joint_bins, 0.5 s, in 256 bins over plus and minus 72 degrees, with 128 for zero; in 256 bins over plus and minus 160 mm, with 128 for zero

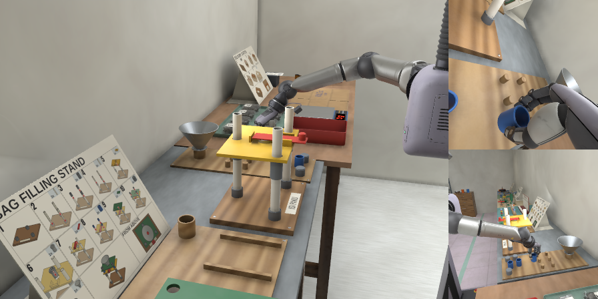R joints 96 61 63 75 -54 -39 -45, 571 -293 80, 0 0 -100, 76 65 0, 27, tips 12 17 104, 20 56 106, 5 57 105, -8 34 50. Torso joints 767. Base. Camera 234 1122 617, 31 -88 -37, -95 -33 -1

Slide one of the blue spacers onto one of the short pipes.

155 124 123 152 96 122 190 38 128 128 128 128 128 128 128 128 128 128 128 126 129 128 128 128
